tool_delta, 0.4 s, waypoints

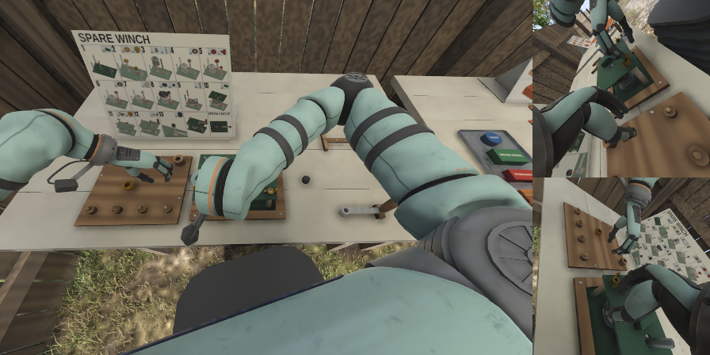R -115 386 169, 0 100 0, -66 0 75, 33, tips 13 17 104, 19 64 105, 6 62 105. L -268 414 230, 0 100 0, -96 0 -29, 26, tips 13 -20 105, 20 -59 106, 5 -59 106. Base. Camera 500, 3 87 50, 100 -4 0

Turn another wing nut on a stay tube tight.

R533525492500500500497t500500499i501495499m500500500 L501501500t500501500i500500500m500500500 B500500500
